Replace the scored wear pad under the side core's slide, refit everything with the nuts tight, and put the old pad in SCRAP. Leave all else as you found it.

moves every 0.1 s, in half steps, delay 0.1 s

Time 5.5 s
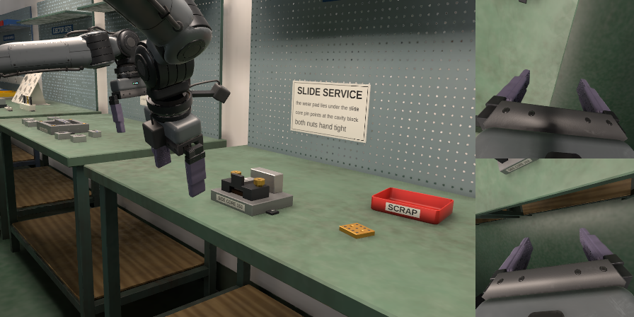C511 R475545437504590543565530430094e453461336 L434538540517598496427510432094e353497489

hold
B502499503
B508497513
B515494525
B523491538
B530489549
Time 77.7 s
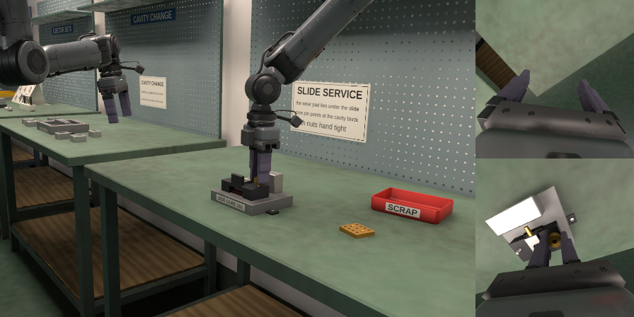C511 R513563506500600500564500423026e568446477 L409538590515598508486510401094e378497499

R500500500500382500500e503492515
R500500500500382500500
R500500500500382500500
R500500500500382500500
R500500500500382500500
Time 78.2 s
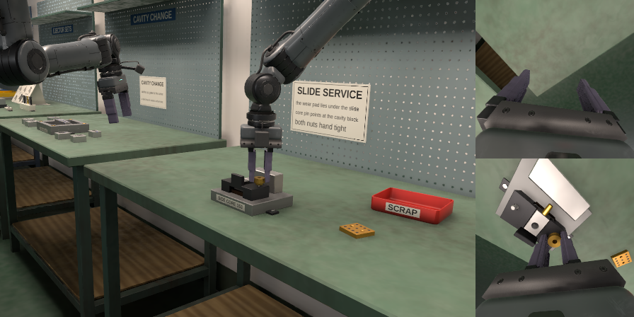C511 R513563506500600500597500524026e569445481 L409538590515598508486510401094e378497499

R500500500500382500500
R500500500500382500500
R500500500500382500500e502492517
R500500500500382500500
R500500500500390500500
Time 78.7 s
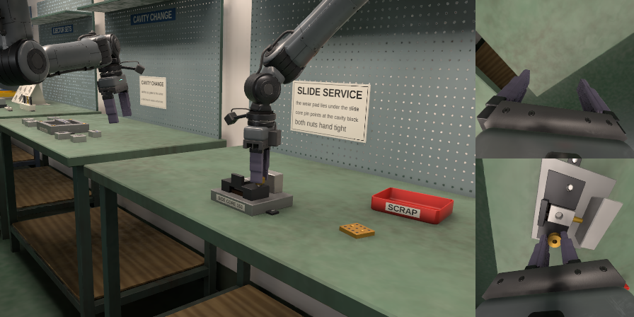C511 R513563506500600500521500598026e569443484 L409538590515598508486510401094e378497499

R500500500500432500500
R500500500500476500500
hold
hold
R500500500500500500510
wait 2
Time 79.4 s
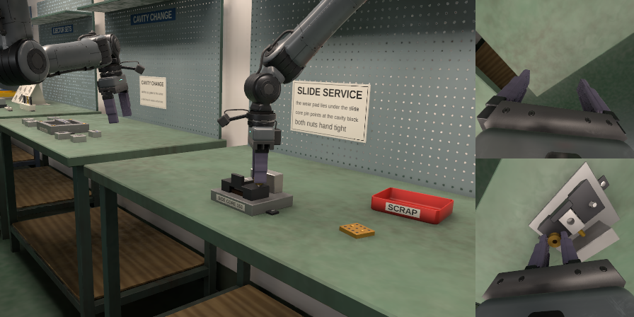C511 R513563506500600500490500599026e569443485 L409538590515598508486510401094e378497499

hold
hold
hold
R500500500500508500500
R500500500500548500500
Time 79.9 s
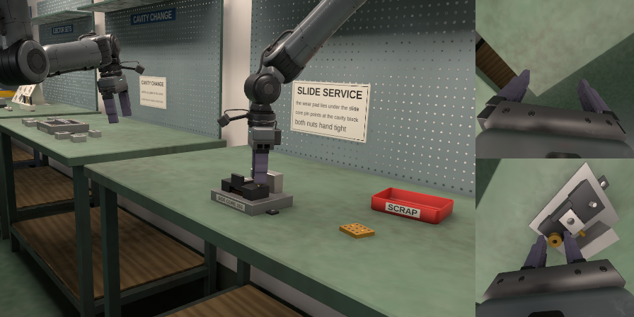C511 R513563506500600500492500600036e569443485 L409538590515598508486510401094e378497499

R500500500500590500500
R501500498500610500500
R501500498500612500500
R500500500500612500500
R499500502500614500500e499504494
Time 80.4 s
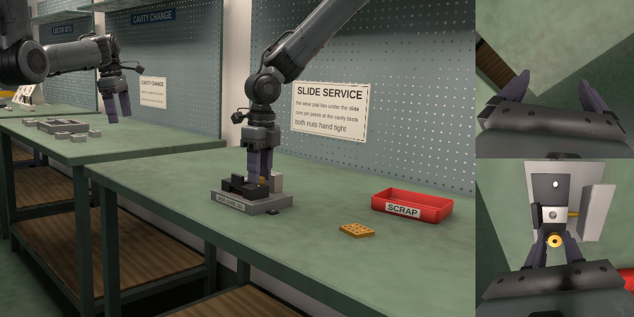C511 R513563506500600500578500562036e569444481 L409538590515598508486510401094e378497499

R500500500500614500500
R500500500500612500500
R500500500500612500500
R500500500500614500500
R500500500500614500500
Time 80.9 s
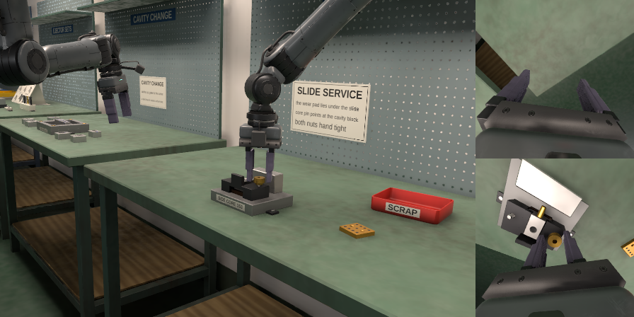C511 R513563506500600500592500461036e568446478 L409538590515598508486510401094e378497499

R500500500500614500500e499502494
R500500500500612500500
R500500500500612500500
R500502497500614500500
R500502500500614500500
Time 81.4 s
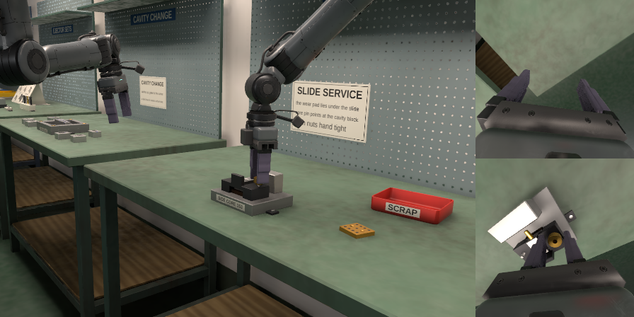C511 R513563505500600500509500400036e568447476 L409538590515598508486510401094e378497499

R500500500500612500500
R500500500500614500500
R500500500500614500500e498502496
R499500502500614500500
R500500503500614500500
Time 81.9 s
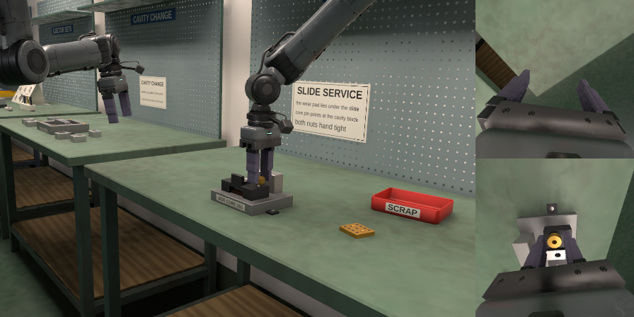C511 R513563506500600500416500445036e567448473 L409538590515598508486510401094e378497499

R500500500499612502500
R500500500500612500500
R500500500500606500464
R500500500500566500500
R500500500500522500500
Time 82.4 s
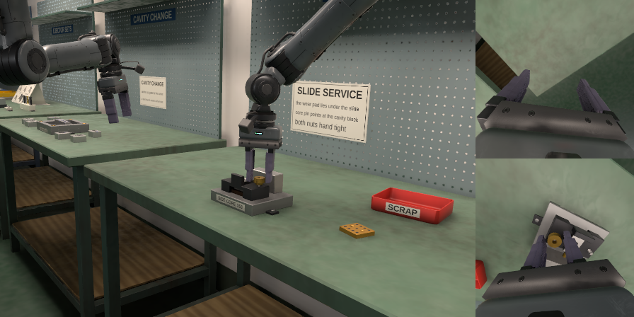C511 R513563506500600500406500533032e567449470 L409538590515598508486510401094e378497499

hold
R500500500500500500500
hold
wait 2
R500500500500452500500
R500500500500404500500e504494514
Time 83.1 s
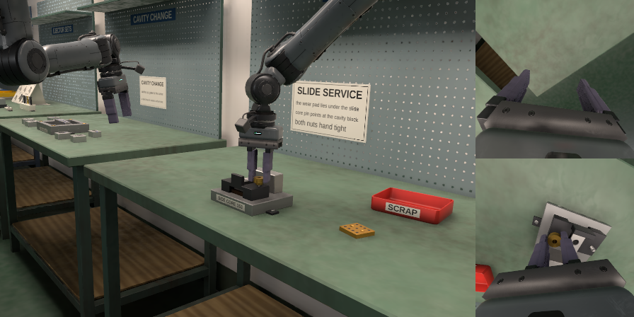C511 R513563506500600500402500521025e567449471 L409538590515598508486510401094e378497499

R500500500500388500500
R500500500500388500500
R500500500500386500500
R500500500500386500500
R500500500500386500500
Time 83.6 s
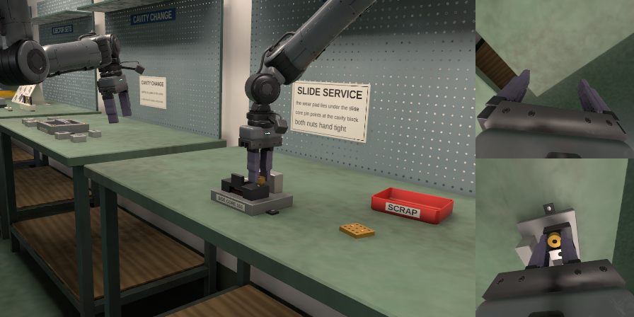C511 R513563506500600500435500424025e567448474 L409538590515598508486510401094e378497499

R500500500500386500500e504492514
R500500500500386500500
R500500500500388500500
R500500500500388500500
R500500500500386500500
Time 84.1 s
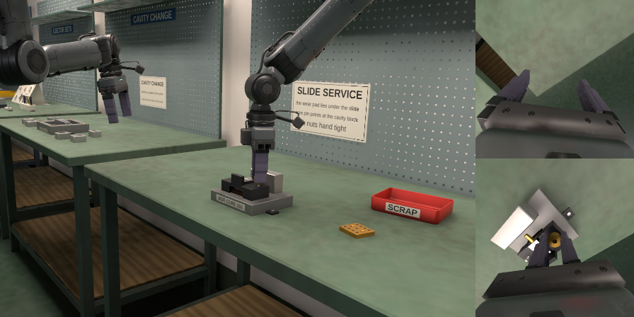C511 R513563506500600500535500406025e568446477 L409538590515598508486510401094e378497499

R500500500500386500500
R500500500500386500500
R500500500500386500500e503494515
R500500500500386500500
R500500500500386500500
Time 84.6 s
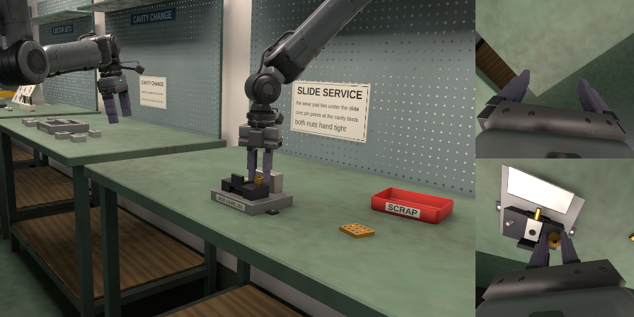C511 R513563505500600500599500487025e569445480 L409538590515598508486510401094e378497499

R500500500500386500500
R500498500500386500500
R500498500500386500500
R500496500500388500500
R499496502500388500500e502490517
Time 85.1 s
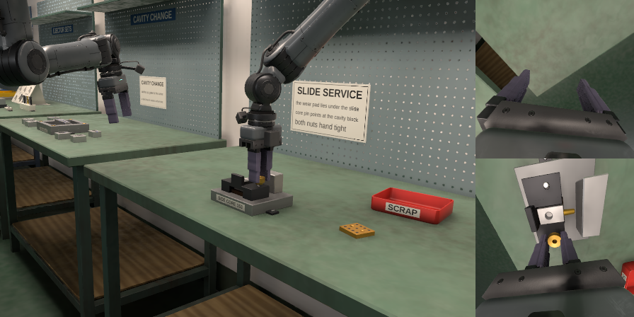C511 R513563506500600500559500581025e569444482 L409538590515598508486510401094e378497499

R500494500500386500500
R500496500500394500500
R500498500500434500500
hold
R500500500
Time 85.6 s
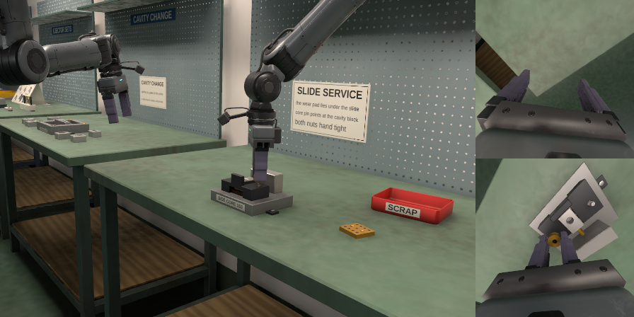C511 R513562506500600500490500599025e569442485 L409538590515598508486510401094e378497499

R500500500500500500500
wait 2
R500494500500494500500
R500488500500490500500
R500482500500490500500
R502476504500498500500
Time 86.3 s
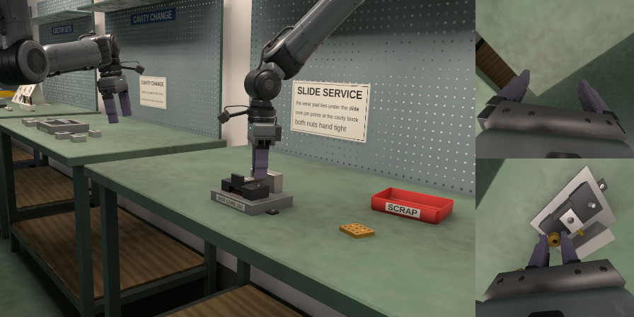C511 R513560506500600500484500599025e570441484 L409538590515598508486510401094e378497499

R509468515500528500500
R517466527500558500500
R524472540500582500500
R526480547500596500500
R528490548500602500500
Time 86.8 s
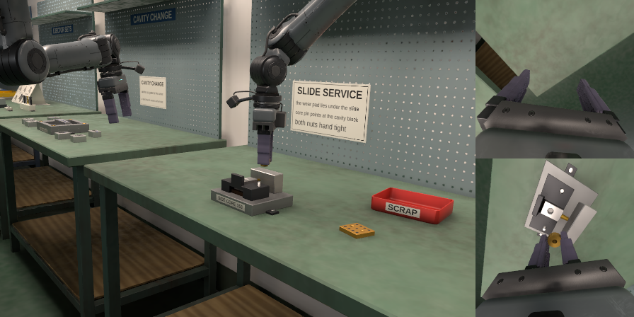C511 R518552514500600500541500591025e571437483 L409538590515598508486510401094e378497499

R528498548500604500500e500498516
R528504548500604500500
R528508548500602500500
R526514547500602500500
R527522546500602500500
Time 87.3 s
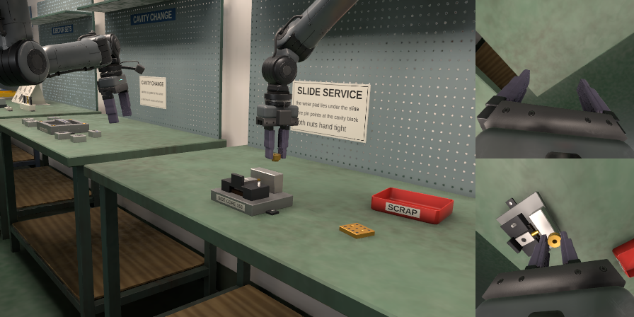C511 R526554527500600500598500517025e570439487 L409538590515598508486510401094e378497499

R529536547500600500500
R526548544500594500500
R516558531500568500500
R509564518501538498500
R505560507501516498500
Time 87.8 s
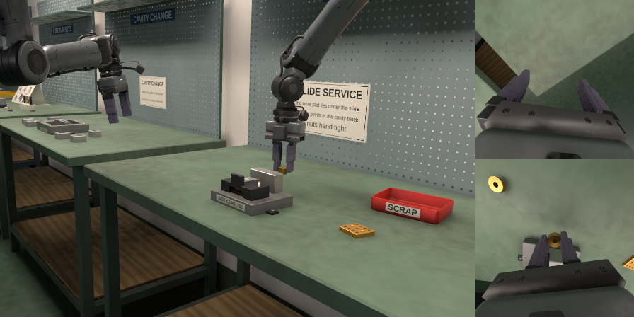C511 R531568537500600500586500449025e566448492 L409538590515598508486510401094e378497499

R502552501e483524517
R500536500
R500524500
R501516498
R500512500500500500511
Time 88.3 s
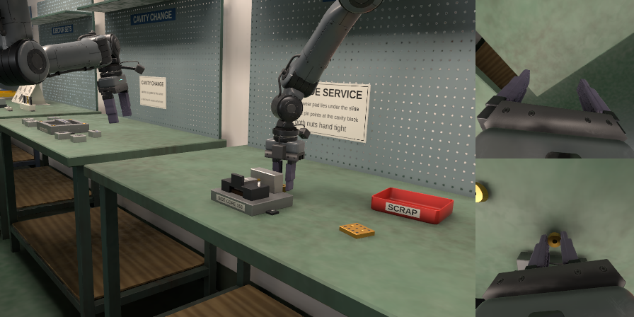C511 R531577537500600500585500447025e562453495 L409538590515598508486510401094e378497499

R500506500
R500502500
hold
hold
hold
hold
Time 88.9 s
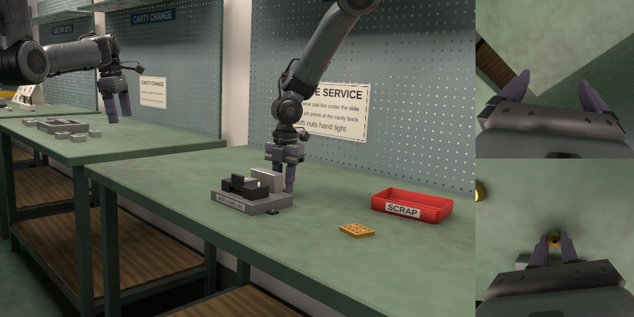C511 R531578537500600500585500447031e562453495 L409538590515598508486510401094e378497499

hold
hold
hold
R500488500
R500474500500500500488
R502460501
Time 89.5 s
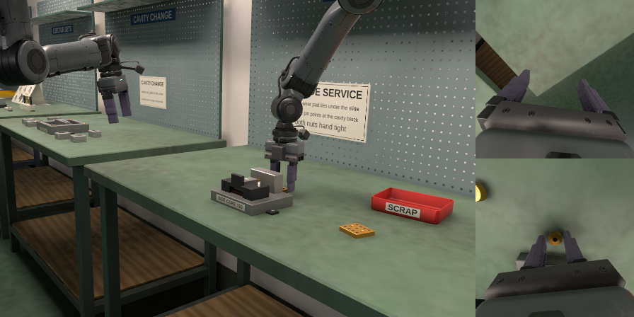C511 R531575537500600500585500447036e563452495 L409538590515598508486510401094e378497499

R500450500
R498444499
R497444497503496503500
R483450486511482509500
R466456472521462515500
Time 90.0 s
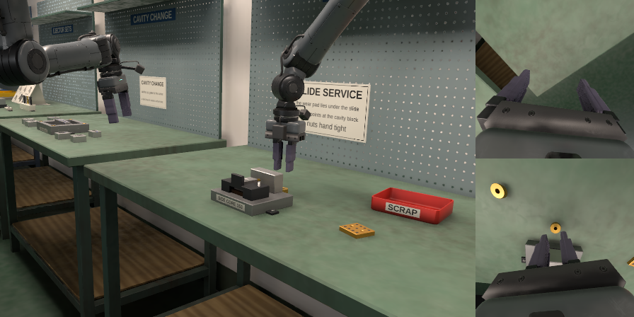C511 R530561536497600504588504452024e568443488 L409538590516598508486510401094e378497499

R447464457536444519500
R434468448549430522500
R428474443560424518500
R426478445565428512500
R431484446567434506500
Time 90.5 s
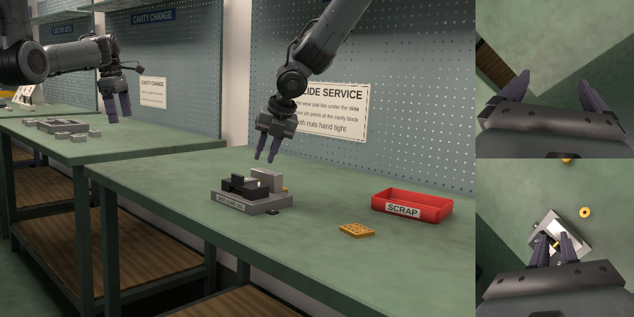C511 R512553522469587537595525520024e573432468 L409538590516598508486510401094e378497499

R438490449570442500500
R449498455562454497500
R458506463549466497500
R472512477533478498500
R485516487518488500500
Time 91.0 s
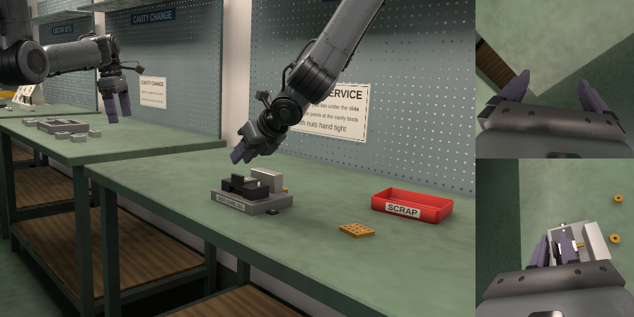C511 R499552512451563559578502562024e569442465 L409538590515598508486510401094e378497499

R494510495508496499500
R498504499
hold
hold
R500510500e498508512
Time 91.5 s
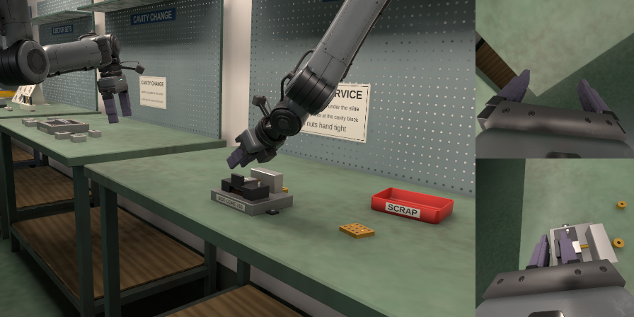C511 R499554511450561561577500564024e568444465 L409538590515598508486510401094e378497499

R500522500
R499526502
R500524500
R501520498
R500516500
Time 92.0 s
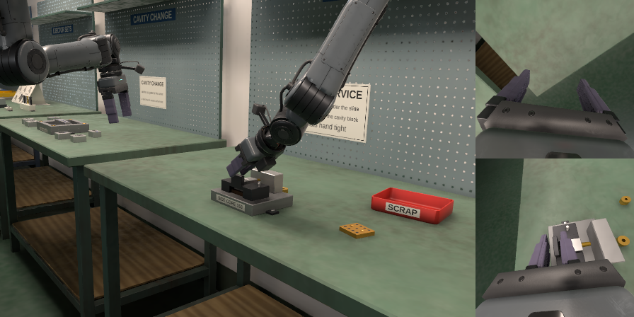C511 R499560511450561561577500564024e567449468 L409538590515598508486510401094e378497499

R500510500
hold
hold
R500500500498500499476
hold
hold
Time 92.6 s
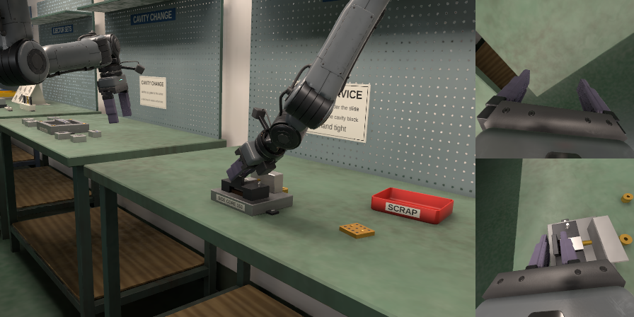C511 R499561511450562561577500564024e566450468 L409538590515598508486510401094e378497499

hold
hold
hold
hold
hold
R500490500
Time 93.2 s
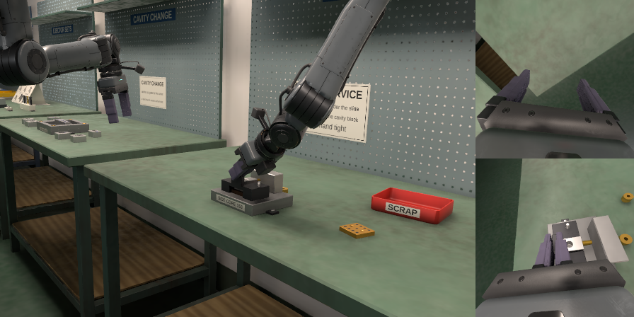C511 R499561511450562560577500564010e566450468 L409538590515598508486510401094e378497499

R500478500
R502468501
R503468500
R501464498
R501464498
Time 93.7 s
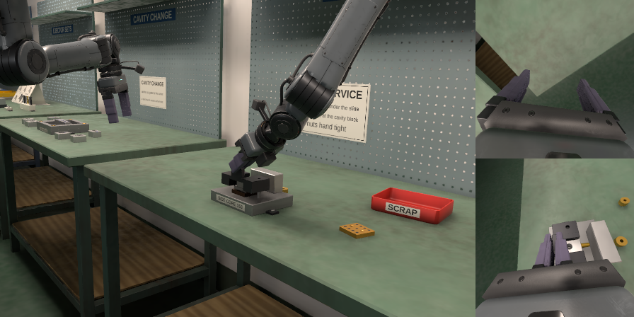C511 R499555511450562560577500564010e569444466 L409538590515598508486510401094e378497499

R501468498
R500468503
R498462512
R494458529
R484464564
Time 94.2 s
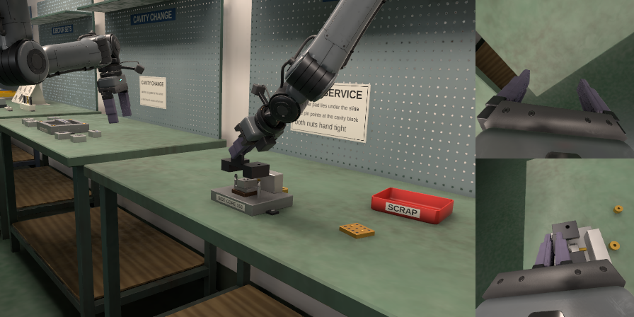C511 R498546514450563560577500564010e571437465 L409538590515598508486510401094e378497499

R474476592
R468490608
R468504608
R471522605
R473536599e472558565
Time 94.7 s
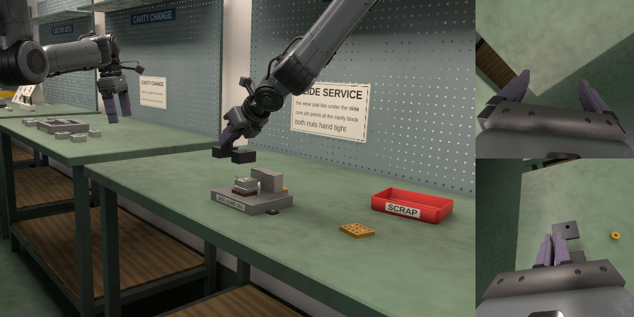C511 R489546541450562560577501564010e568446476 L409538590515598508486510401094e378497499

R476552586
R480564569
R489564542
R496556520
R503538505
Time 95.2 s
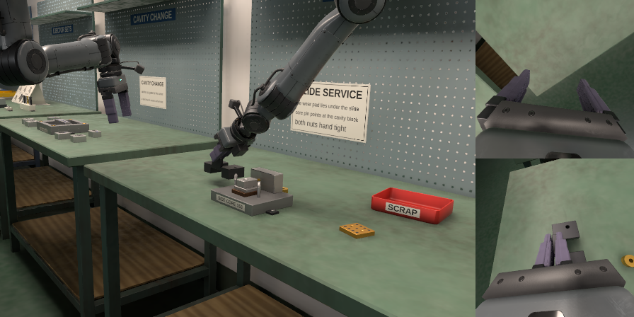C511 R484563558449562560577501564010e559461489 L409538590515599508486510401094e378497499

R504522498
R503514500
R502514501501500498511
hold
hold
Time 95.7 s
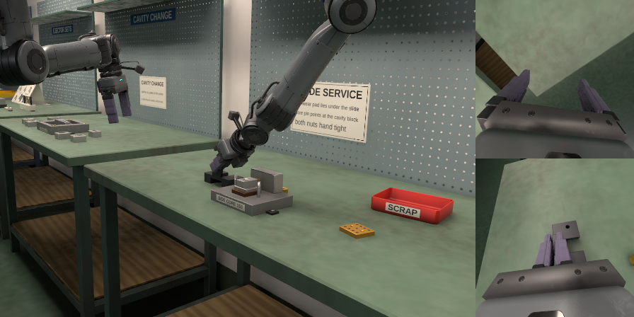C511 R484568558450562560577500564012e556464489 L409538590515598508486510401094e378497499

R503502497500500500500
hold
R500502497
hold
hold
R500488500
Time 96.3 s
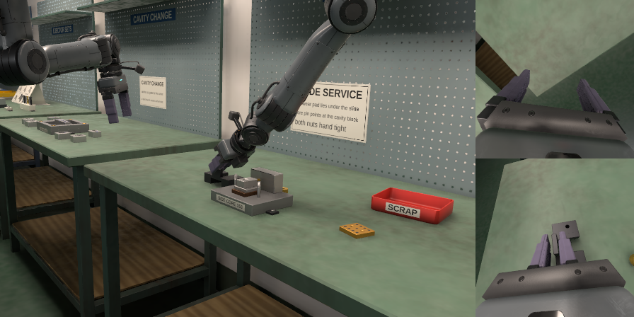C511 R484568558450562560577500564021e556464489 L409538590515598508486510401094e378497499

R501476498
R503470497
R505468491500500500535
R516466471
R529468446
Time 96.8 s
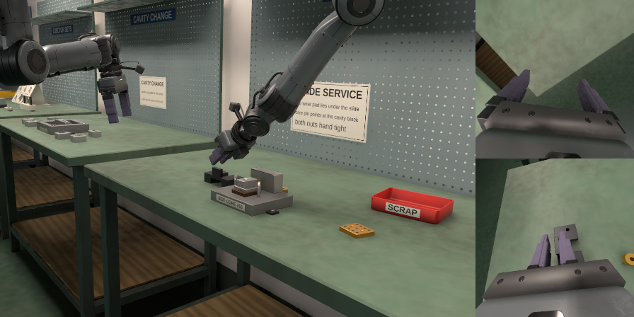C511 R486560555450562560577500564021e561458486 L409538590515598508486510401094e378497499

R539474424
R545478413
R548482407
R548486407
R546492409
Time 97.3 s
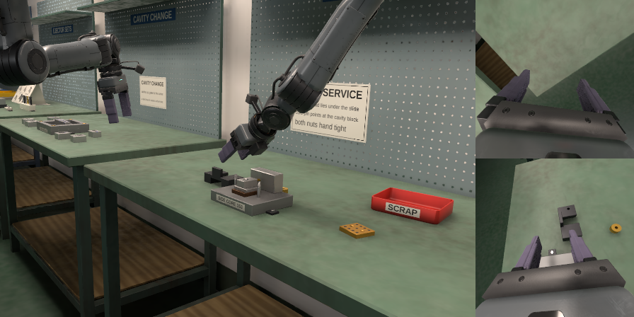C511 R498554531450562560577500564056e568446472 L409538590516598508486510401094e378497499

R545500410
R538508425
R531514440
R519518464
R511520480
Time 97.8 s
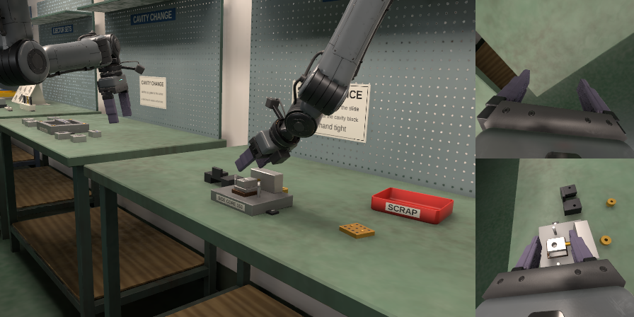C511 R508557513450562560577500564056e569442465 L409538590515598508486510401094e378497499

hold
R498504499
hold
hold
R502514501e497512510
R502528501
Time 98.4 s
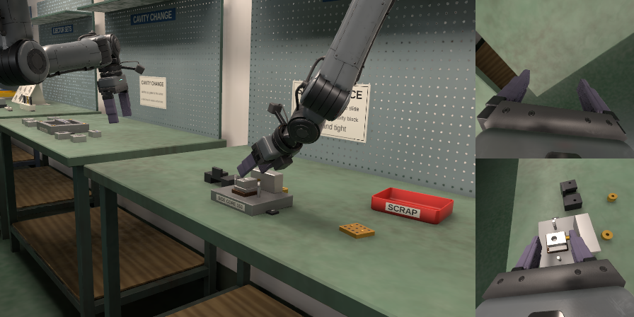C511 R508558512450562560577500564056e568445466 L409538590515598508486510401094e378497499

R499530502502500501500
R498528499
R500526497
R501522498
R500512500
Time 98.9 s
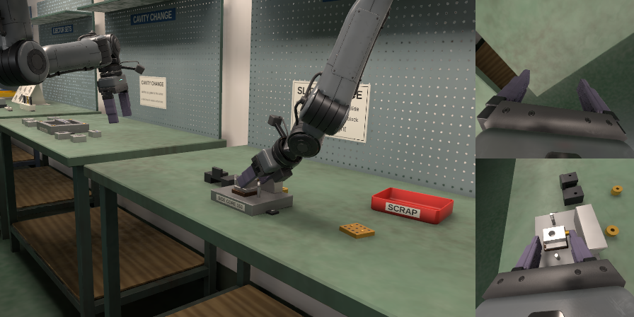C511 R508566512449561561577500564056e565452468 L409538590515598508486510401094e378497499

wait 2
R502500501500500500460
R500500500500500500460
R500500500500500500460
hold
R500500500500500500460
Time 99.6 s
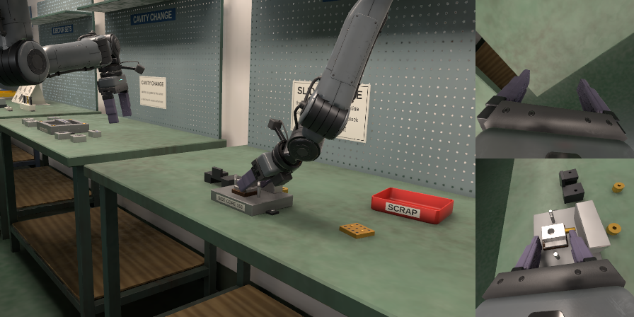C511 R508567512450561561577500564046e565452468 L409538590515598508486510401094e378497499

R500500500500500500490
R500500500500500500490
R500500500500500500490
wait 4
R500488500
R500474500
R500458503
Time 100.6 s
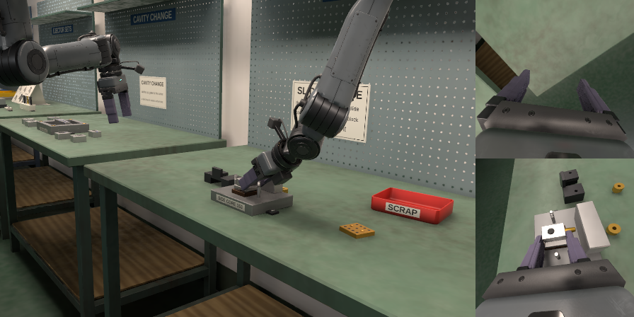C511 R508565512450562561577500564044e566450467 L409538590515598508486510401094e378497499

R499450504
R484456513
R467468530
R441482553
R424494570
